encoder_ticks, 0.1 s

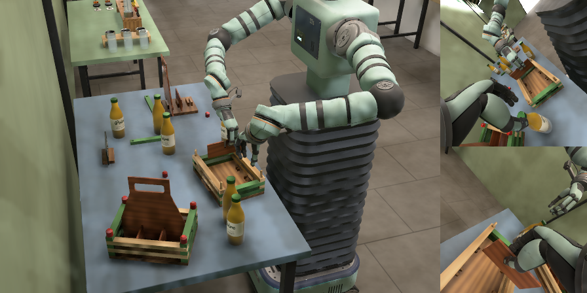R joints 64 16 -73 83 92 -58 -5, 379 125 160, 0 0 -100, -5 100 0, 0, tips 13 31 104, 18 43 106, 4 44 106. L joints 31 83 -40 100 137 -69 -45, 402 349 243, 0 0 -100, -27 96 0, 34, tips 13 -16 105, 18 -62 106, 4 -63 106. Torso joints 377. Base. Camera 802 1418 1019, -24 -81 -54, -96 29 -1
2773,2234,1217,2991,3095,1385,1989,0,13,31,104,18,43,106,4,44,106,2399,2997,1597,3188,3603,1260,1538,34,13,-16,105,18,-62,106,4,-63,106,377,0,0,2048

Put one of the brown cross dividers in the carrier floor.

2771,2163,1218,2904,3131,1383,1892,0,14,46,98,17,34,102,4,38,102,2399,2997,1597,3189,3603,1261,1539,34,12,-16,105,18,-62,106,4,-63,106,377,0,0,2048
